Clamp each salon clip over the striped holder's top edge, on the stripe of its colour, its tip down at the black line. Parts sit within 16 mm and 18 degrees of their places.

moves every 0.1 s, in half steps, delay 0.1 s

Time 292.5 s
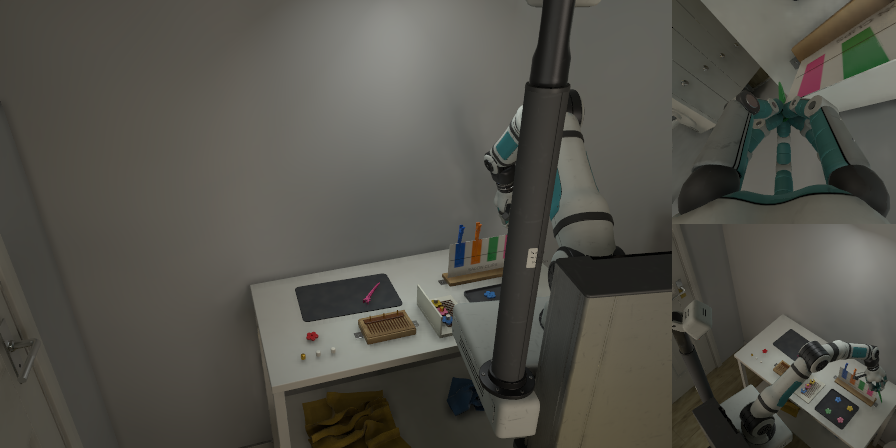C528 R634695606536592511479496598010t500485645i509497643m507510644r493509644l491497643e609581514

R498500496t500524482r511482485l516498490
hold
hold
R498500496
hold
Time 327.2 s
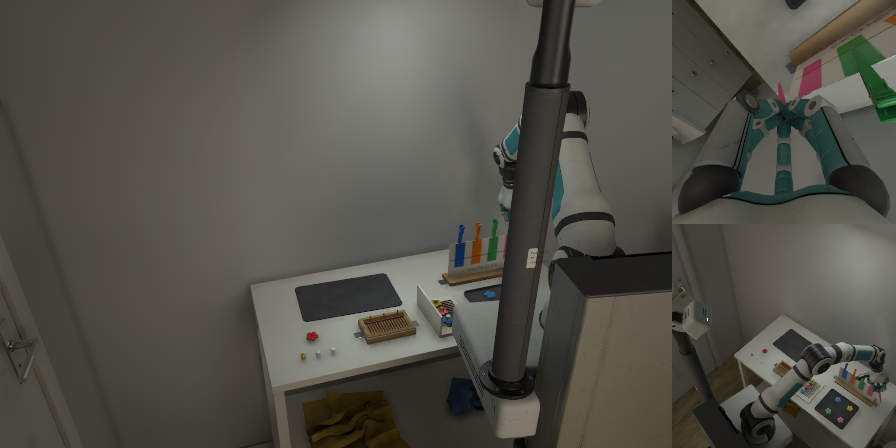C528 R635695606526596507476499597010t500485645i508497642m507510644r493510643l491497643e613582514

R497500497
R495500496
R495500496
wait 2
R498500496
R497500495
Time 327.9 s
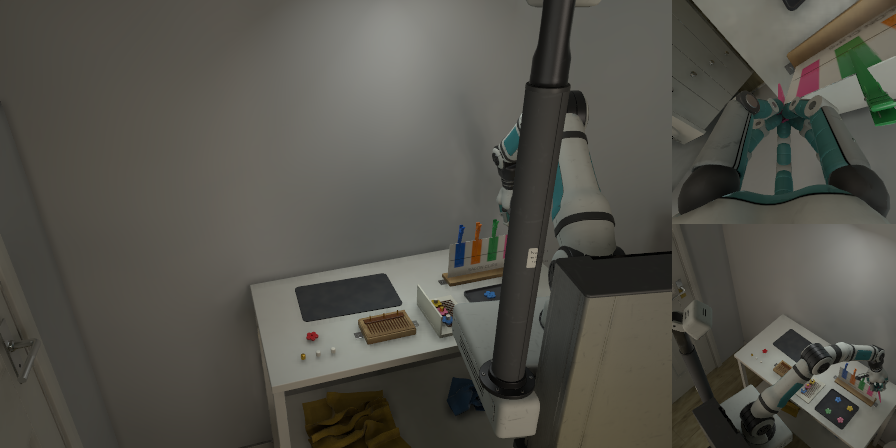C528 R634695606527596508476499597010t500485645i508497642m506510644r493510643l490497643e612582514

Rt500521485m491484489
R497500495497496500500
R495500496493486499500
R495500496491478498500
R495498496488474498500
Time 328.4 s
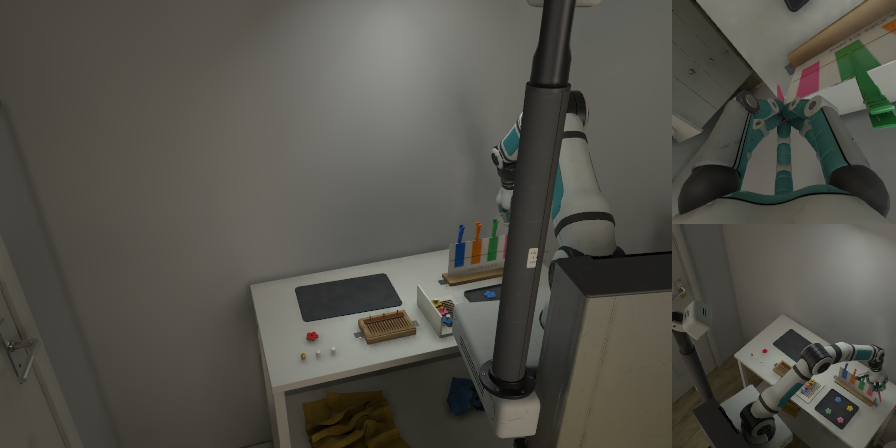C528 R634695606527596507469502595010t500485645i508498642m507510644r493510643l490497643e612582514

R495496496488474498500
R494494495493480499500i481502486l521502485
R494492495497490500500
R494490495
R494490495
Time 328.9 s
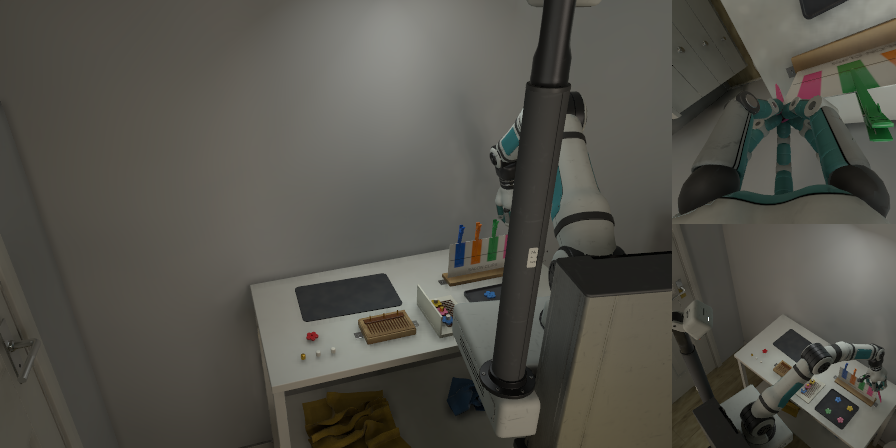C528 R633695606528596506454508588010t500485645i508498642m506510645r493509643l490497643e611582515

R494490495499500502500
hold
hold
hold
R500498497499500504500
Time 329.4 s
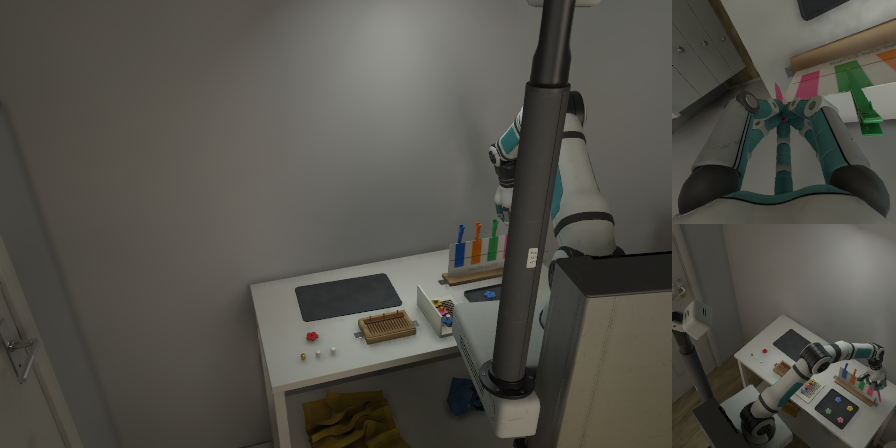C528 R632694606527596505453508588010t500485645i508498642m506510644r493509643l490496643e611582514

R503498497501498508500
R505496497500498516500
R507496498498498522500
R508496499495500525500m492484489r511485488l521503485
R508496499494500523500
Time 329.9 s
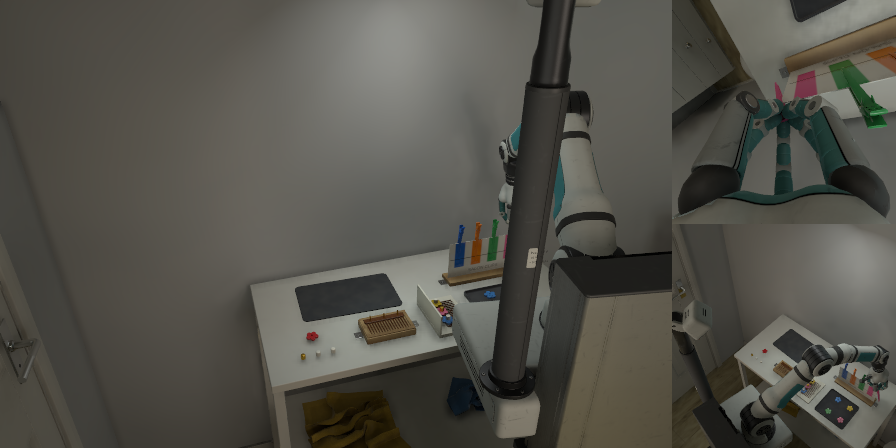C528 R633694606513599504452503588009t500485645i508498642m506510644r493509643l490496643e616582514

R507496498495500519500
R505498497496500515500
R503498497498500509500
Rt499522485i481501487
hold
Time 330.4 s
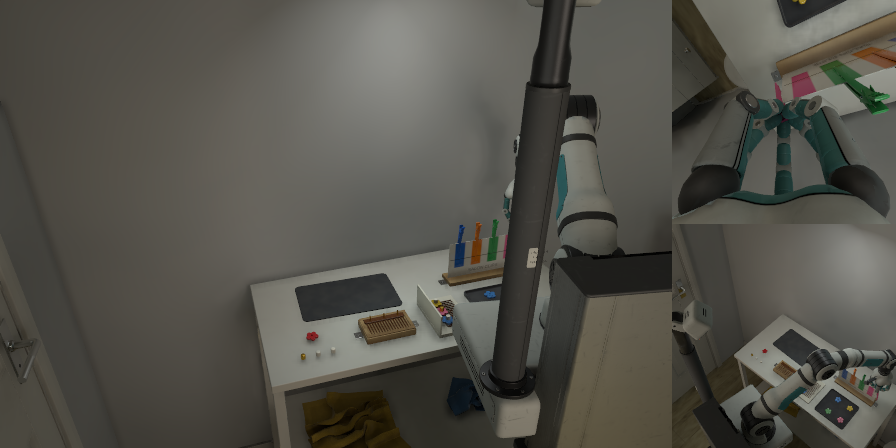C528 R634693606502600501452500587009t500485645i508498642m506510645r493509643l490497643e619584515

hold
R503498497498500506500t499521485i481501486
R505498497496500515500
R507498498496502520500
R508498499495504522500
R508498499495512522500
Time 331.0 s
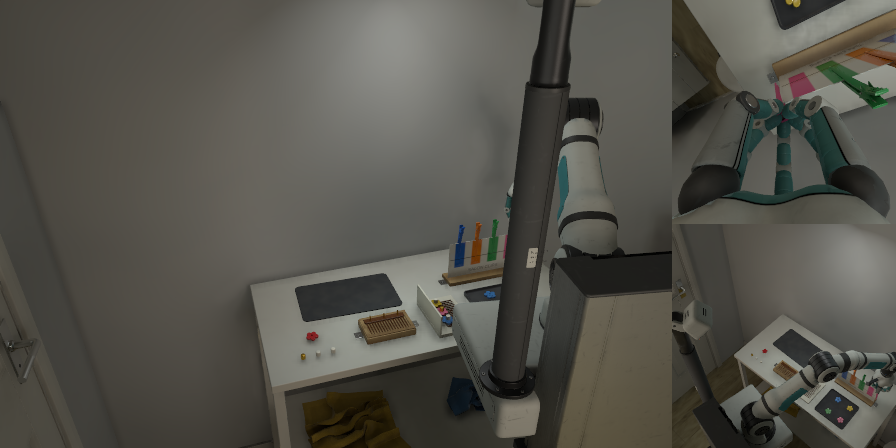C528 R635693606491600498453497588009t500485645i508498642m506510645r493509643l490497643e623588517

R508498499493520520500
R507498498493522518500
R507496498496522515500
R503490497496518507500
R498484496497510503500
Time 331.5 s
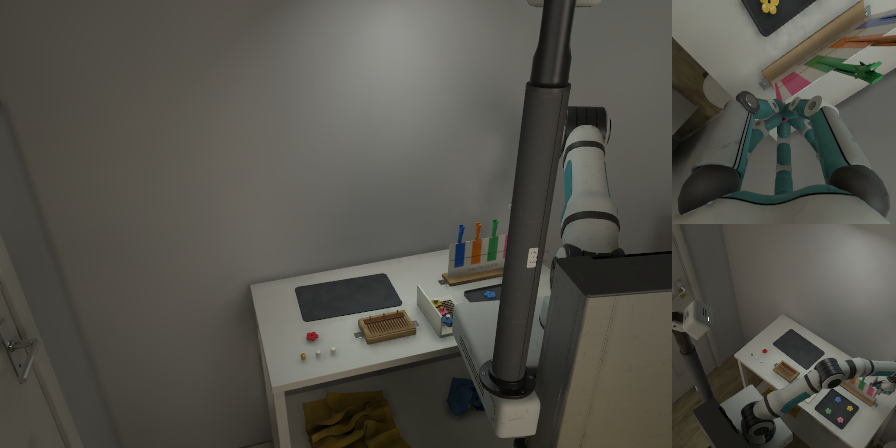C528 R636693607474597496470496595010t500485645i508498642m506510645r493510643l490497643e628592518

R493480496500504497500
R490478494502502491500
R482476493503500490500
R477478494503500490500
R472484492503500490500
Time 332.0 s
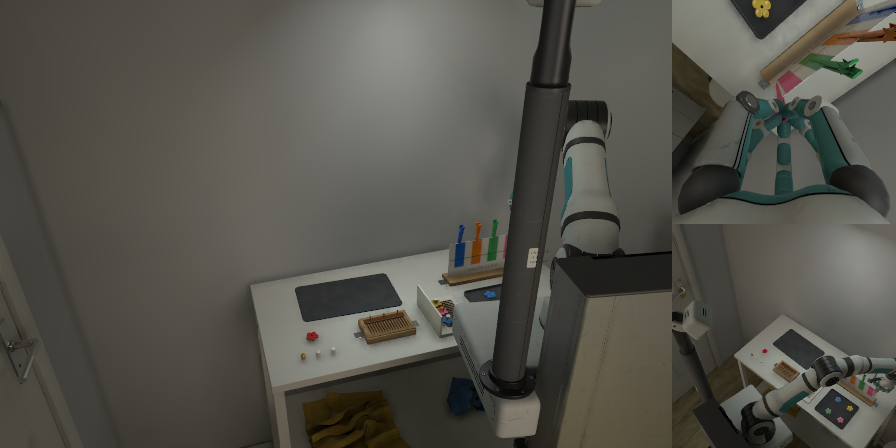C528 R633688606479598498473496596010t500485645i508497642m507510645r493510643l490497643e624585515

R471490491502500491500
R474494491501500493500
R480498493501500496500
R488498495
hold
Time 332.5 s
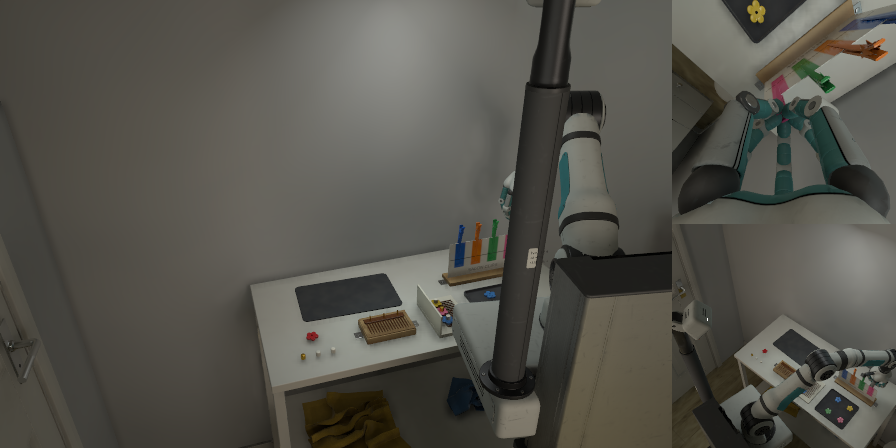C528 R627687604486599500473496596010t500485645i508497642m507510645r493510643l490497643e620581513

hold
Rt499516489i486502490m494488492r508488491l517502489
Rt500506497i495500497m498496498r503496498l506501497
Rt500499500i501500500m500501500r500501500l499500500
hold
Ri501500500m500501500r499501500l499500500
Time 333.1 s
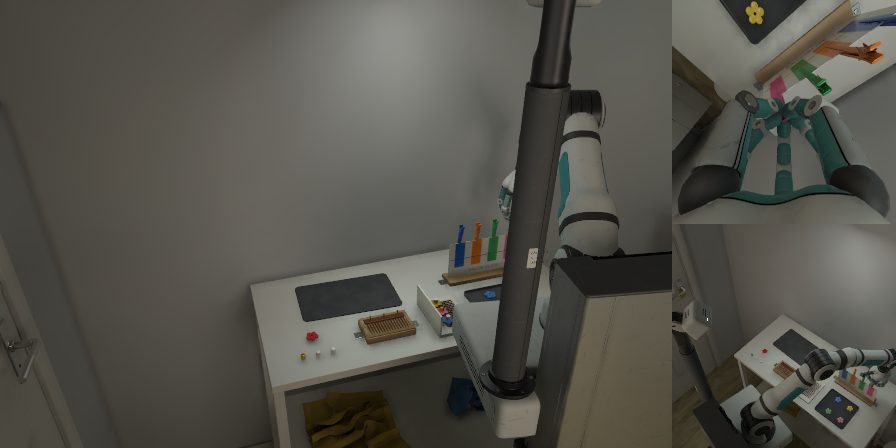C528 R627687604486599500473496596013t500483646i509497642m507511645r492511644l490496643e620581513

Rt500500499i501500500m501501500l499500500
Rt500498499i503499500m502502500r498502500l497499500
Rt500493500i510497501m506507500r495506501l490497501
Rt500487501i518495503m508511501r492510502l483495502
Rt500486501i518494503m509512501r491513502l483495503
Rt500487501i516495503m509512502r491513502l485495503
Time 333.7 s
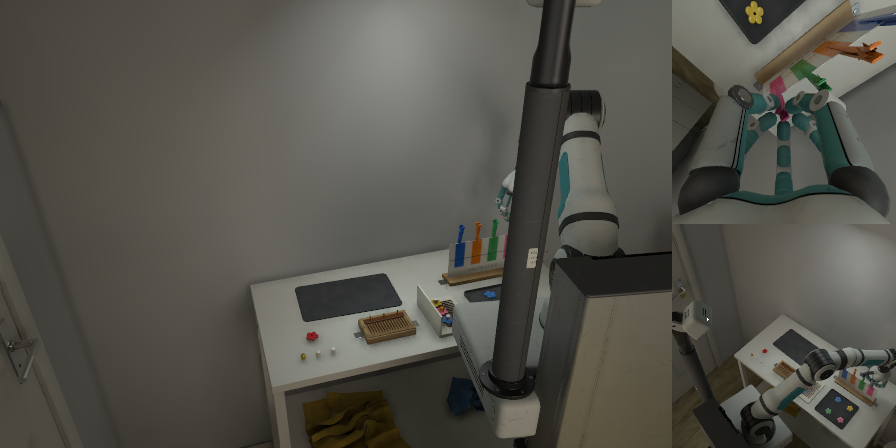C528 R627687604486599500473496596033t500473646i522493644m513519645r486518645l478493644e620581513

Rt500489501i513496502m509511501r492512501l487496502
Ri509497501m507508500r494509500
Rm504505500r496505500l494498500
Ri503499500
hold
